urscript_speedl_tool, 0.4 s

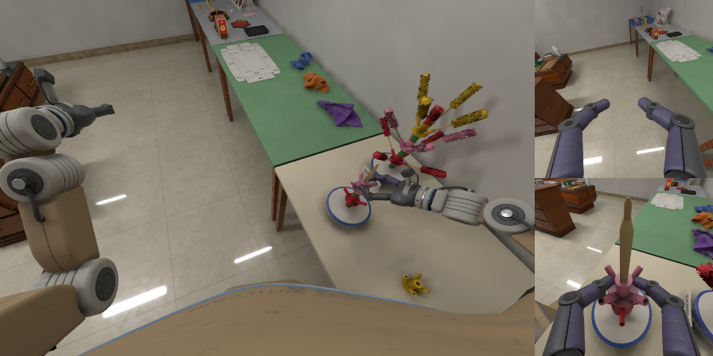R 315 549 354, -58 53 62, 73 0 68, 26, tips 0 -22 146, 0 21 146. L -440 321 431, -28 44 85, 96 10 26, 41, tips 0 29 146, 0 -28 147. Base. Head -7 55. Camera 754, 0 83 56, 100 0 0

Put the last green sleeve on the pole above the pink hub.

speedl(in_tool([0.000, 0.000, 0.000, 0.00, 0.00, 0.00]), a=5) # right
rq_move(171) # right
set_thumb([0.000, -0.011, 0.000]) # right
set_index([0.000, 0.015, 0.000]) # right
speedl(in_tool([0.000, 0.000, 0.000, 0.00, 0.00, 0.00]), a=5) # left
rq_move(172) # left
set_thumb([0.000, 0.000, 0.000]) # left
set_index([0.000, 0.000, 0.000]) # left
set_base([0.000, 0.000, 0.000])
set_head([0.00, 0.00])
